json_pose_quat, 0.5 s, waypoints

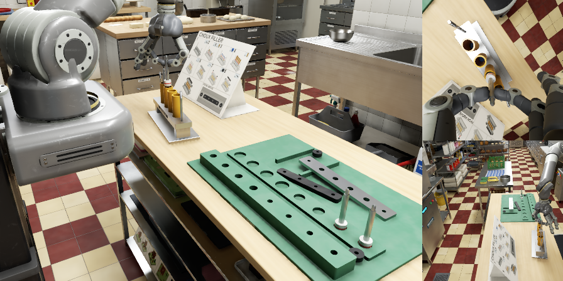R 481 507 1061, -4 4 -100, -73 68 5, 5, tips 0 -17 157, 30 95 176, 0 12 159, -30 95 176. Base. Camera -19 -650 1375, 46 78 -44, 86 -51 0
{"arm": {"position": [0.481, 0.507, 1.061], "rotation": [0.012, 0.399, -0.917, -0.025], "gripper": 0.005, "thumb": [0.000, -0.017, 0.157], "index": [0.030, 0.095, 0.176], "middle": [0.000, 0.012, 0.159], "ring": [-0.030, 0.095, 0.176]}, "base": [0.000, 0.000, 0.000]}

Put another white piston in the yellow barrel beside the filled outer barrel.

{"arm": {"position": [0.481, 0.508, 1.049], "rotation": [0.015, 0.399, -0.917, -0.025], "gripper": 0.000, "thumb": [0.000, -0.007, 0.151], "middle": [0.000, -0.006, 0.148], "ring": [-0.030, 0.095, 0.175]}}
